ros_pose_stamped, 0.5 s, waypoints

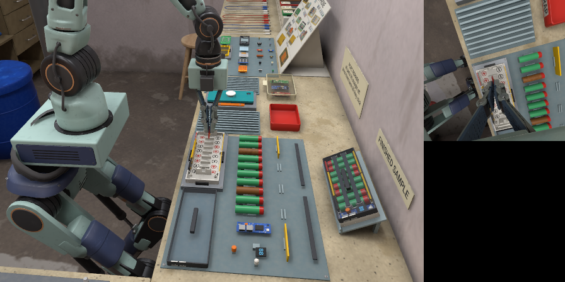R 359 51 878, 0 1 -100, 100 -1 0, 2. Camera 439 -811 1421, -7 82 -57, 100 8 -1
pose: {position: {x: 0.3593, y: 0.0506, z: 0.8781}, orientation: {x: -0.711, y: -0.703, z: -0.004, w: 0.001}}
gripper: {position: 0.0021}

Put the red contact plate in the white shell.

pose: {position: {x: 0.3250, y: 0.0656, z: 0.8679}, orientation: {x: -0.714, y: -0.700, z: 0.000, w: 0.005}}
gripper: {position: 0.0000}
